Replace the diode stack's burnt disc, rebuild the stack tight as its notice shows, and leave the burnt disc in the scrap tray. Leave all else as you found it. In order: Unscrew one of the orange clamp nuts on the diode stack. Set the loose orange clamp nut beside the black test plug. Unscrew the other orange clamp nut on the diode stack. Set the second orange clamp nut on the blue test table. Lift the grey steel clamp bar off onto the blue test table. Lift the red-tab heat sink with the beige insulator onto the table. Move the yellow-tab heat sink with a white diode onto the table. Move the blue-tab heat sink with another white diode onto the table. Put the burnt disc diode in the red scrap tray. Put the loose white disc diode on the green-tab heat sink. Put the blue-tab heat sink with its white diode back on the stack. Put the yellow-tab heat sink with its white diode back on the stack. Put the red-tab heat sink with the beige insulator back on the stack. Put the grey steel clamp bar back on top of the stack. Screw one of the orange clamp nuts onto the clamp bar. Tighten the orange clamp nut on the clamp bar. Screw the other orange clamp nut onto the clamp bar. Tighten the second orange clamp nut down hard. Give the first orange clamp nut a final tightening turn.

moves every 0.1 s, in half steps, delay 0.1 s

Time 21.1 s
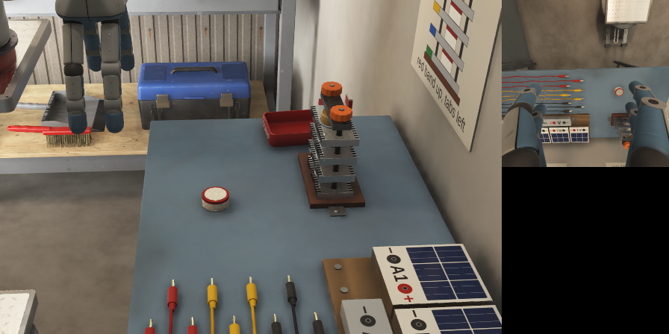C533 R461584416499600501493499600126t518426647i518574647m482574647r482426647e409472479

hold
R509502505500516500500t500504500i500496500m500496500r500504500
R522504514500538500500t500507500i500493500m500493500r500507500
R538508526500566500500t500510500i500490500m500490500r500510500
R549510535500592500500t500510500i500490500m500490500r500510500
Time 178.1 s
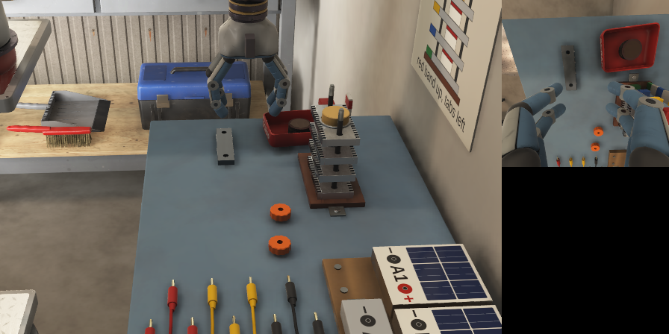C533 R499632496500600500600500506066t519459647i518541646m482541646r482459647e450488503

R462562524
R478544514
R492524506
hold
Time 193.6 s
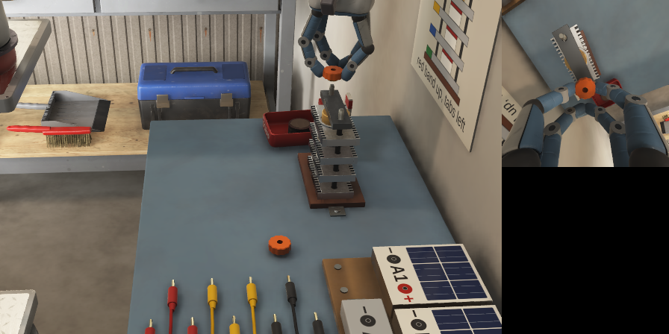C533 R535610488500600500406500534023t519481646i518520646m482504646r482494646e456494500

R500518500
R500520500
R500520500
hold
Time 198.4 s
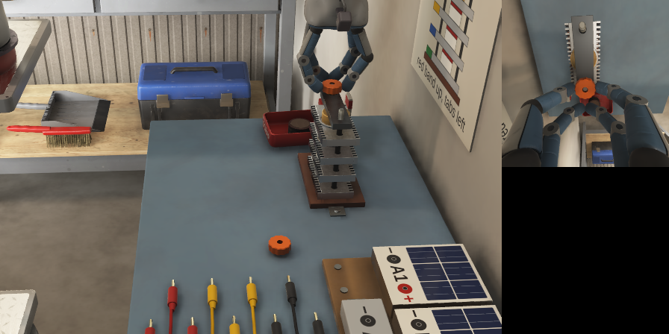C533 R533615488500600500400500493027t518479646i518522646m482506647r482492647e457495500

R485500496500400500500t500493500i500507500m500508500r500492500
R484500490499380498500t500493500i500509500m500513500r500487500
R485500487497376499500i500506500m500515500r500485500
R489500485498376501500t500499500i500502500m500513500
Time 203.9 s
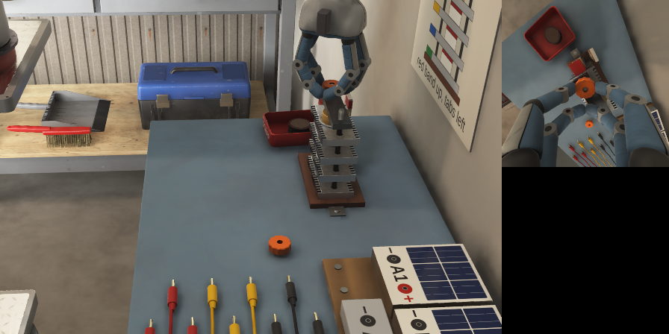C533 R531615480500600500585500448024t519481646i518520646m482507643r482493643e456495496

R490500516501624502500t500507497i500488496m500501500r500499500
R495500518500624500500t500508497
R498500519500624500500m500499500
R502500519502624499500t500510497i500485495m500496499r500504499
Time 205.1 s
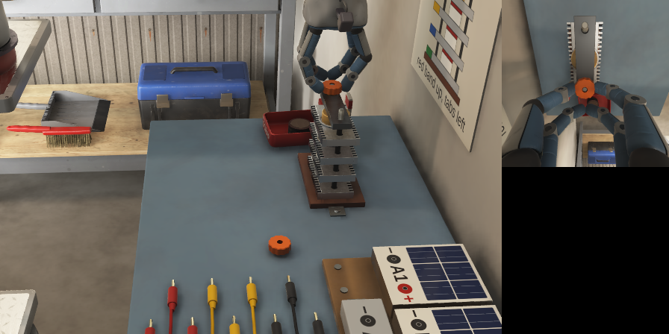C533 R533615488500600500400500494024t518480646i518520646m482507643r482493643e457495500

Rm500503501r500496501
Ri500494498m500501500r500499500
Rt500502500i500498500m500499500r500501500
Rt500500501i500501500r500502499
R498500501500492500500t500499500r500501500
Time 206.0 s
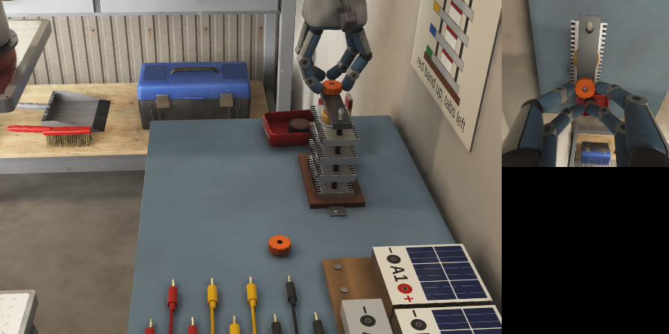C533 R532615488500600500403500475028t518478647i518522647m482509643r482491643e457495500

R485500487500376500500m500513502r500487502
R489500485500376500500t500498500i500502500m500512503r500488503
R493500484500376500500t500501500m500508502r500491502
R498500481500376500500t500502500i500499500
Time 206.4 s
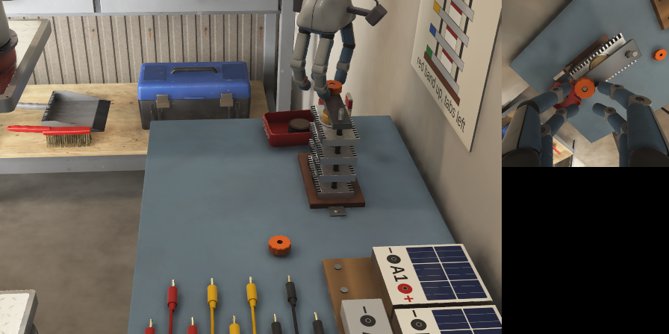C533 R529615486500600500457500410038t518472647i518526647m482520645r482480645e455494498

R500500480499376498500m500503501
R505500482497376499500m500502500
R508500483498376501500m500501500
R514500487498376501500
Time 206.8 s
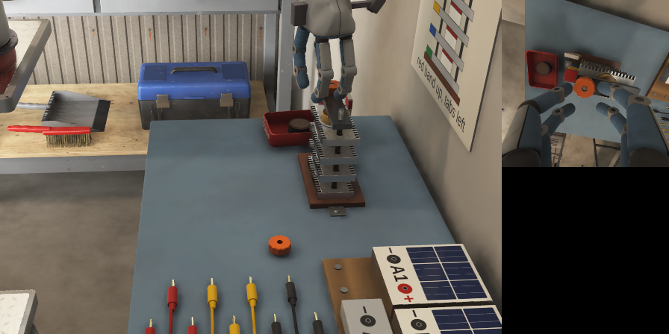C533 R529615482500600500543500410036t518474647i518526647m482525647r482475646e455494497

R515500489500376500500
R516500493500376500500
R520500495500376500500
R520500500500376500500
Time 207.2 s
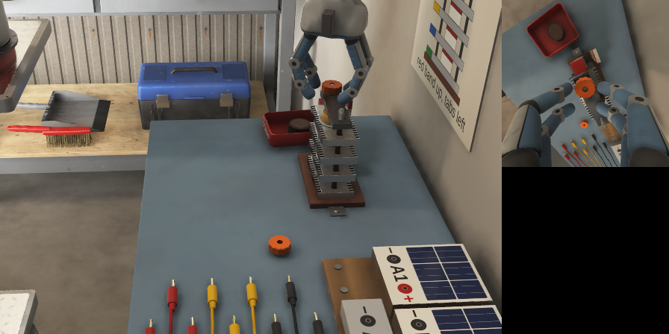C533 R532615480500600500597500477035t518474647i518526647m482525646r482475646e457496495

R518500505498376501500
R516500510497376499500
R515500513499376498500
R511500515500376500500
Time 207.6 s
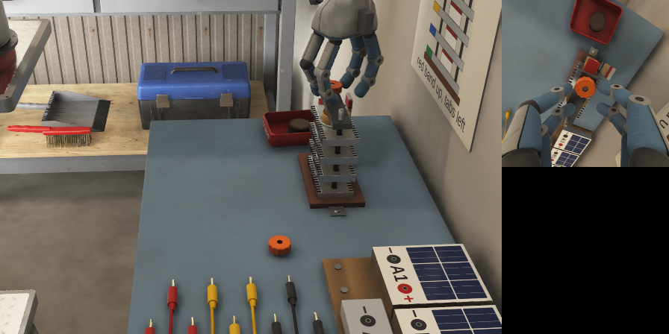C533 R536615481500600500579500561035t518474647i518526647m482525646r482475646e459498496

R507500516500376500500
R505500520498376501500
R500500520498376501500
R495500518500376500500
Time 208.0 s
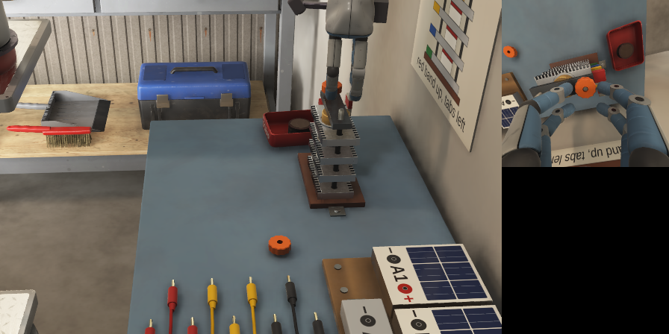C533 R537615484500600500502500600035t518474647i518526647m482525646r482475646e460499497

R490500516500376500500
R487500515500376500500
R486500513500384500500
R492500506499426498500
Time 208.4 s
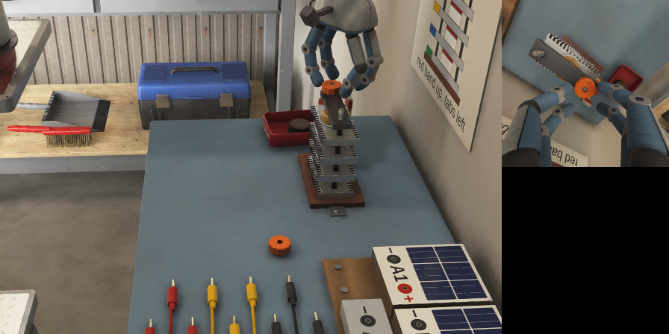C533 R536615488500600500423500564035t518474647i518526647m482525646r482475646e459497499

R496500502499470498500
hold
hold
Rt500502500i500498500m500499500r500501500
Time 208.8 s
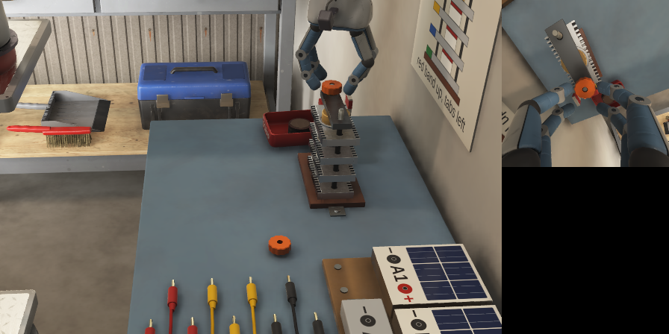C533 R535615488500600500406500535035t518474647i518526647m482525646r482475646e458496499

Rt500505500i500495500m500495500r500504500
R503500501501502502500t500505500i500495500
R503500501501504502500t500505500i500495500m500495500r500504500
R502500499500514500500t501500500i500499500m500496500r500504500
R504500498500532500500t500503499i500493498m500496499r500504499
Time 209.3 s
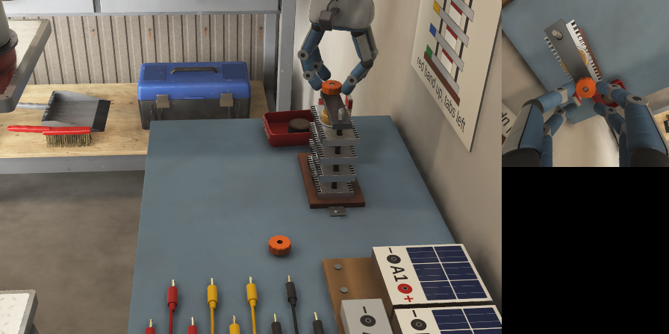C533 R535615488500600500407500538028t518479647i518523647m482520646r482479646e459497499

R508500494500568500500t500510496i500484494m500488495r500512495
R513500490500602500500t500517493i500476490m500480491r500520491
R511500486500620500500t500518493i500475489m500481491r500519491
R510500482500622500500i500475490m500487495r500513495
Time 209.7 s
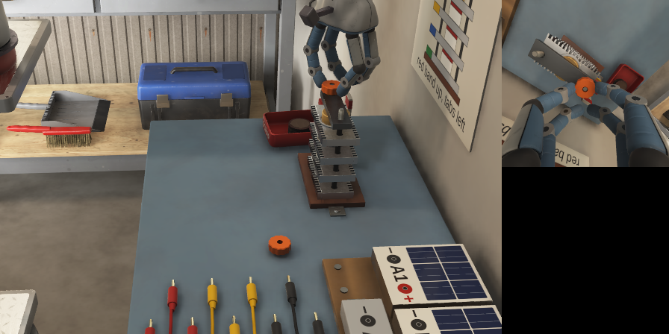C533 R537615487500600500441500581024t518480646i518520646m482506641r482493641e460498499

R505500482500622500500t500517494r500509497
R501500482500624500500
R496498482502624499500i500475490
R492500482502624499500
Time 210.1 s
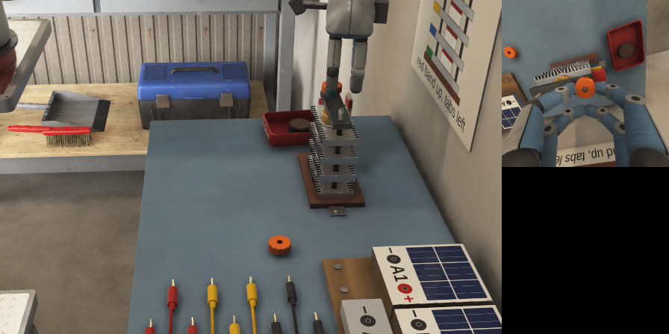C533 R537615483500600500525500597023t518480646i518520646m482505642r482494641e460499497

R489500485500624500500t500516494i500478491m500493497r500507497
R488500488500622500500t500514495i500479492m500495498r500505498
R485500491502622499500t500513495i500480493m500496498r500504498
R482500495502624499500i500482494m500497499r500503499
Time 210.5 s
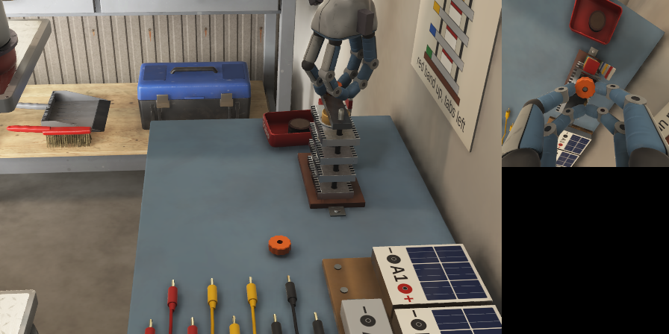C533 R535615480500600500590500543023t518480646i518520646m482506642r482494642e459498496

R482500499500624500500t500512496i500483494m500498499r500502499
R482500504500624500500
R484500507502624499500i500484494m500498499r500501499
R484500509502624499500t501511496m500499499
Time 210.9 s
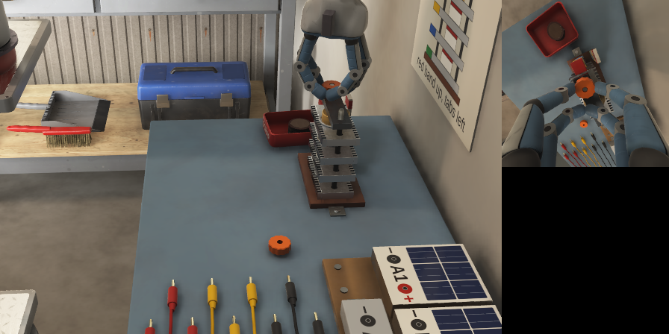C533 R531615480500600500590500457024t518480646i518520647m482506642r482493642e457496496

R489500514502622499500i500485495r500501500
R491500515500622500500m500499500
R495500518501624502500t500512495i500484494m500498499r500502499
R499500518500624500500
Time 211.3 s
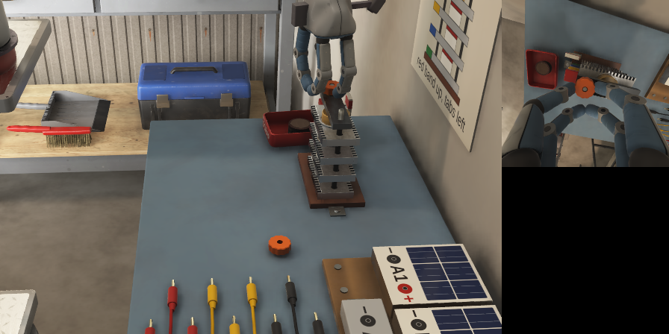C533 R529615483500600500524500403024t519480646i518520647m482507642r482493642e455494497

R504500518502624499500
R507500516502624499500t500513496i500483494m500497499r500503499
R511500515500624500500t500514495i500480493m500494498r500505498
R515500513500624500500t500515494i500479492m500494497r500506497
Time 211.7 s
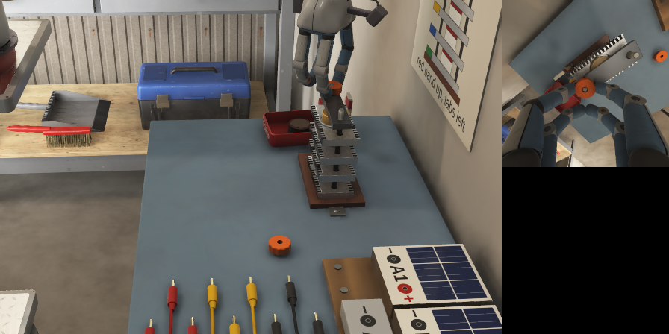C533 R530615487500600500440500420024t518480646i518520646m482506642r482493642e456494498

R518500510500624500500t501514495i500480493m500495498r500505498
R516500506502614499500t501513495i500481493m500497498r500504498
R510500502500574500500t501512496i500482494m500497499r500503499
R504500500500530500500m500498499r500502499
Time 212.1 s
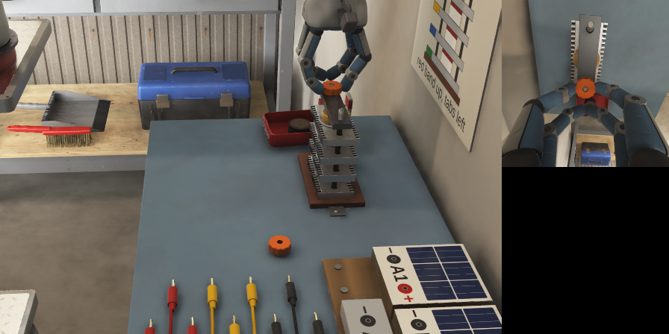C533 R533615489500600500400500490024t518481646i518520647m482506642r482493642e457495500

Ri500483494
Rt500511496m500499499r500501500
Rt500508497i500488496m500499500
Rt500503499i500496499r500501500
R500500500500498500500t500499500i500501500m500499500r500500499
R498500501500490500500m500501500r500499500
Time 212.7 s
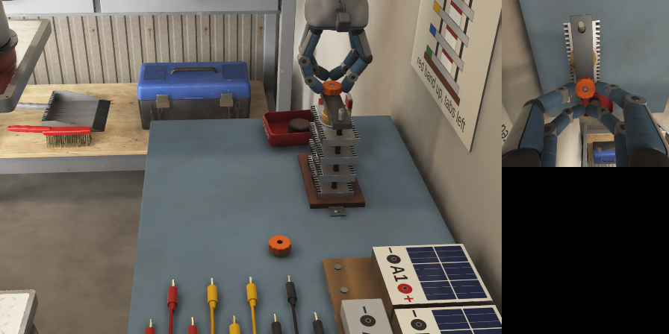C533 R533615489500600500400500496025t518480646i518521647m482507642r482493642e458496500

R496500500500476500500t500499500
R490500498500438500500t500499500i500501500m500502500r500499500
R486500493500400500500t500497500i500503500m500503500r500497500
R484500490500380500500t500495500i500505500m500510502r500490502
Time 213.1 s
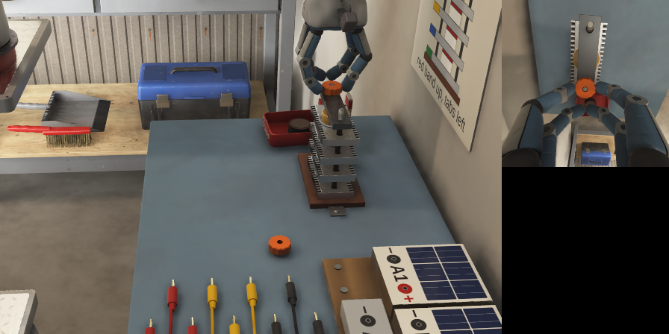C533 R532615488500600500403500475029t518478647i518523647m482508642r482492642e457495500

R485500487500376500500i500504500m500513503r500487503
R489500485500376500500t500498500i500501500m500513503r500488504
R494500483500376500500t500501500m500509503r500491503
R498500481497376499500
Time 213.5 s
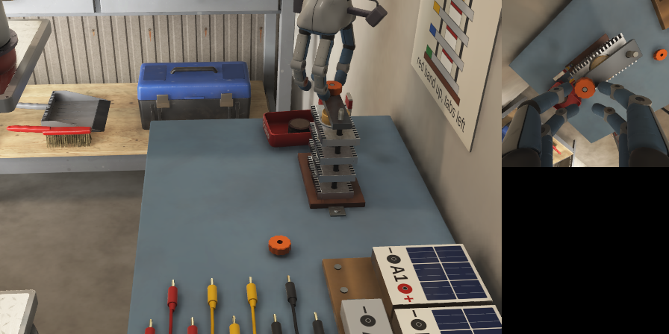C533 R529615486500600500457500410037t518473647i518527647m482519645r482480645e456494498

R500500480497376499500m500503501
R505500482500376500500
R510500482500376500500r500499500
R514500487500376500500
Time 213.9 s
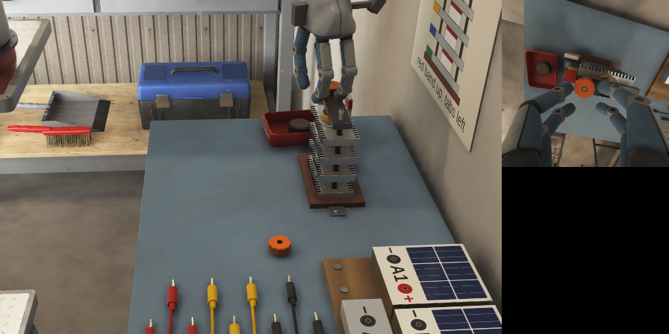C533 R529615482500600500543500410035t518475647i518526647m482525647r482476647e456494496

R515498489498376501500
R516500493498376501500
R518500496500376500500
R518502501500376500500
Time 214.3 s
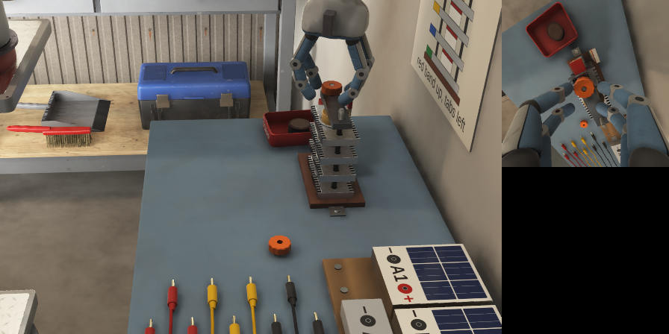C533 R532615480500600500597500477035t518475647i518526647m482525647r482475647e457496495

R518500505500376500500
R516498510499376498500
R515500513499376498500
R511502515498376501500
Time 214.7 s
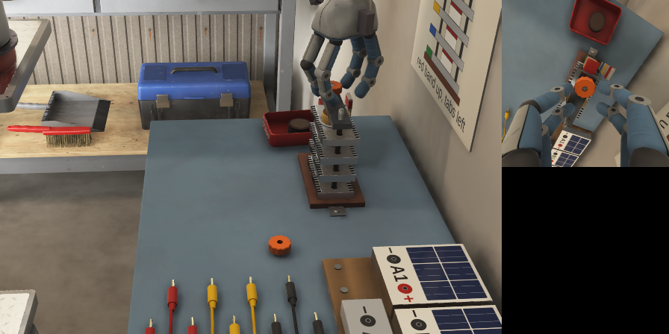C533 R536615481500600500579500561035t518475647i518526647m482525647r482475647e459498496

R507502516498376501500
R505500520500376500500
R500498520500376500500
R495500518500376500500
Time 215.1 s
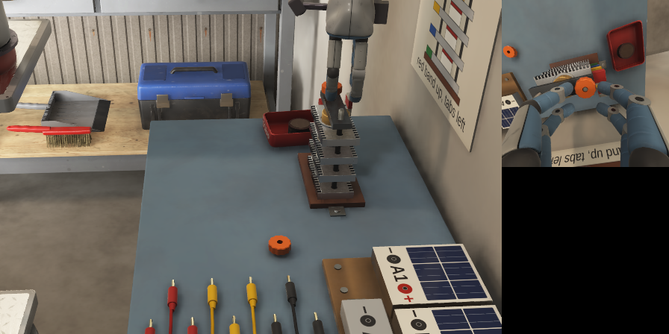C533 R538615484500600500502500600035t518475647i518526647m482525647r482475647e460499497

R490500516499376498500
R489500514499376498500
R488500512498384501500
R492500506498426501500
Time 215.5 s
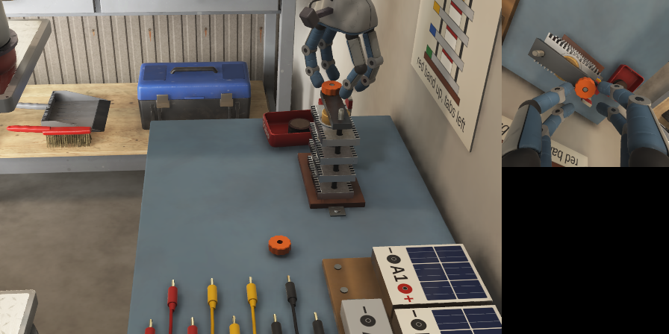C533 R536615487500600500423500564035t518475647i518526647m482525647r482475647e459497499

R495500502500470500500
hold
hold
R500498500t500502500i500497500m500498500r500502500
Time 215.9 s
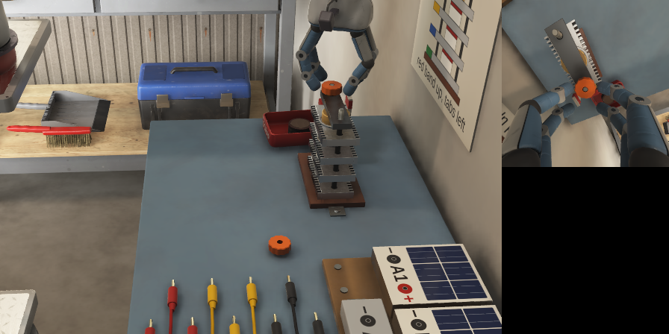C533 R535615488500600500406500535035t518475647i518526647m482525647r482475647e459497499

Rt500505500i500494500m500494500r500505500
R502498499500502500500t500505500
R502500499500504500500t500505500i500494500m500494500r500505500
R502500499500514500500t500503499i500494498m500496499r500504499
